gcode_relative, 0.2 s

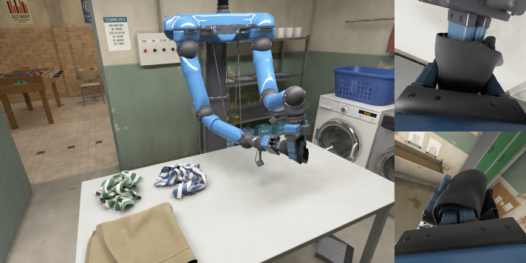R 677 102 1046, 84 53 15, -31 68 -66, 8. L 687 111 1036, 17 11 -98, -53 85 0, 70. Base. Camera 1395 -415 1476, -91 16 -39, 19 98 -3

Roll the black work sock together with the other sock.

T1 G91 G1 X-4.3 Y-1.8 Z-1.3 A0.2 B-0.3 C0.0 S0.5
T2 G91 G1 X0.2 Y-0.1 Z-0.4 A0.0 B0.0 C0.0 S66.3
